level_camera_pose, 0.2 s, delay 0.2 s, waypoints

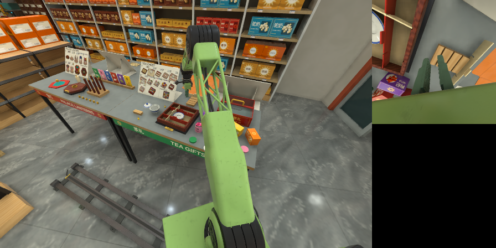R 6 646 1027, 0 100 -1, -22 1 98, 18. Base. Head -16 43. Camera 746, 0 69 73, 100 0 0
R502662507500600499478501598018 B500500500 E500500

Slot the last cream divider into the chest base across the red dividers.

R516662526500600500515500599018
